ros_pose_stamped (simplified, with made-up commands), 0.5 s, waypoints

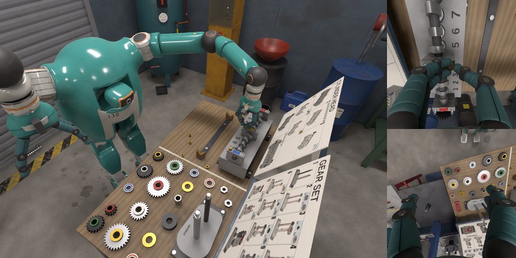R 418 -319 1205, 0 1 -100, 0 100 1, 126, tips 0 -75 146, 12 74 147, -12 74 147. L 586 336 975, -1 -1 -100, -99 -13 1, 2, tips 0 12 145, 12 -8 146, -12 -7 146. Base. Camera 901 -341 1629, -49 53 -70, 73 69 1
right_pose: {position: {x: 0.4178, y: -0.3193, z: 1.2049}, orientation: {x: 0.000, y: 1.000, z: 0.003, w: 0.001}}
right_gripper: {position: 0.1261}
right_thumb: {thumb_x: 0.0000, thumb_y: -0.0749, thumb_z: 0.1456}
right_index: {index_x: 0.0115, index_y: 0.0736, index_z: 0.1467}
right_middle: {middle_x: -0.0115, middle_y: 0.0736, middle_z: 0.1467}
left_pose: {position: {x: 0.5864, y: 0.3359, z: 0.9751}, orientation: {x: 0.751, y: -0.661, z: 0.001, w: 0.005}}
left_gripper: {position: 0.0023}
left_thumb: {thumb_x: 0.0000, thumb_y: 0.0118, thumb_z: 0.1451}
left_index: {index_x: 0.0115, index_y: -0.0080, index_z: 0.1462}
left_middle: {middle_x: -0.0115, middle_y: -0.0072, middle_z: 0.1463}
base: {forward: 0.0000, left: 0.0000, turn_left: 0.000}

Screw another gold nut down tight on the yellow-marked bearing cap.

right_pose: {position: {x: 0.4180, y: -0.3190, z: 1.2048}, orientation: {x: 0.000, y: 1.000, z: 0.002, w: 0.000}}
left_pose: {position: {x: 0.5893, y: 0.3351, z: 0.9781}, orientation: {x: 0.989, y: -0.148, z: -0.001, w: 0.003}}
left_gripper: {position: 0.0181}
left_thumb: {thumb_x: 0.0000, thumb_y: 0.0195, thumb_z: 0.1454}
left_index: {index_x: 0.0115, index_y: -0.0167, index_z: 0.1463}
left_middle: {middle_x: -0.0115, middle_y: -0.0158, middle_z: 0.1463}
base: {forward: -0.0001, left: 0.0002, turn_left: 0.000}
